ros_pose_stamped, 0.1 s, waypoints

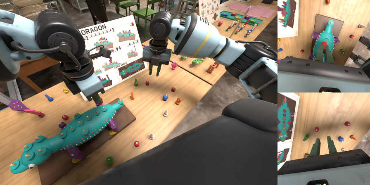R 533 -253 111, -1 0 -100, -62 -78 1, 24. L 442 22 168, 1 0 -100, -96 -29 -1, 7. Base. Camera 198 -29 473, 56 -24 -80, -39 -92 0
right_pose: {position: {x: 0.5327, y: -0.2531, z: 0.1107}, orientation: {x: 0.945, y: -0.328, z: -0.004, w: 0.003}}
right_gripper: {position: 0.0237}
left_pose: {position: {x: 0.4420, y: 0.0223, z: 0.1677}, orientation: {x: -0.803, y: 0.596, z: -0.004, w: 0.000}}
left_gripper: {position: 0.0068}
base: {forward: 0.0000, left: 0.0000, turn_left: 0.000}

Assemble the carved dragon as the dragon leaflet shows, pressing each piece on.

right_pose: {position: {x: 0.5522, y: -0.2269, z: 0.1066}, orientation: {x: 0.933, y: -0.360, z: -0.001, w: 0.003}}
left_pose: {position: {x: 0.4331, y: 0.0182, z: 0.1644}, orientation: {x: -0.801, y: 0.599, z: -0.002, w: -0.005}}
left_gripper: {position: 0.0000}
base: {forward: -0.0005, left: 0.0004, turn_left: 0.000}
